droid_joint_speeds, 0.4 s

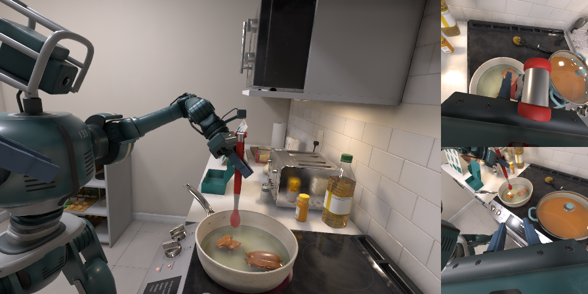R joints 141 74 -107 110 -42 68 -27, 401 -213 369, 31 73 -61, 92 -38 1, 36. L joints 124 48 -109 110 -106 63 68, 561 186 264, 72 -8 -69, -3 -100 9, 13. Torso joints 424. Base. Camera 691 -378 470, -34 91 -24, 93 36 6

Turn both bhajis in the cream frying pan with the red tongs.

[0.00, 0.00, 0.00, 0.00, 0.00, 0.00, 0.00, 0.68, 0.00, 0.00, 0.00, 0.00, 0.00, 0.00, 0.00, 0.92, 0.000, 0.000, 0.000, 0.000]
